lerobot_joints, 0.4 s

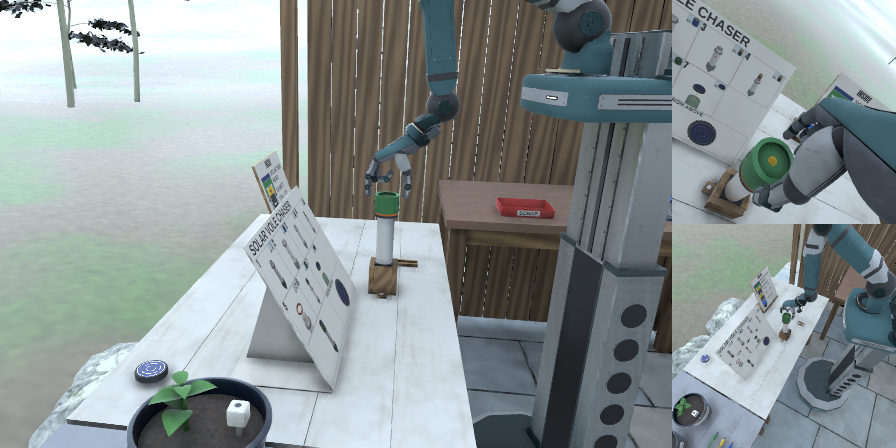R joints 9 52 136 -45 13, 458 -39 253, 5 13 -99, 94 -34 0, 49, tips 15 3 124, 15 90 126, 6 43 74. Torso joints 949. Base. Camera 674 1133 561, -8 -95 -31, -100 8 1
{"j1.pos": 8.8, "j2.pos": 51.7, "j3.pos": 135.9, "j4.pos": -45.4, "j5.pos": 13.5, "grip.pos": 51, "thumb_x.pos": 14.8, "thumb_y.pos": 2.7, "thumb_z.pos": 124.1, "index_x.pos": 15.0, "index_y.pos": 90.4, "index_z.pos": 125.7, "middle_x.pos": 6.2, "middle_y.pos": 43.2, "middle_z.pos": 73.7, "t1.pos": 949.3, "forward.pos": 0.0, "left.pos": 0.0, "turn_left.pos": 0.0}

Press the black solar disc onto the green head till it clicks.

{"j1.pos": 4.6, "j2.pos": 40.6, "j3.pos": 134.9, "j4.pos": -33.0, "j5.pos": 14.7, "grip.pos": 51, "thumb_x.pos": 14.3, "thumb_y.pos": 2.8, "thumb_z.pos": 124.1, "index_x.pos": 14.9, "index_y.pos": 90.1, "index_z.pos": 125.7, "middle_x.pos": 6.2, "middle_y.pos": 43.4, "middle_z.pos": 74.0, "t1.pos": 949.3, "forward.pos": 0.0, "left.pos": 0.0, "turn_left.pos": 0.0}
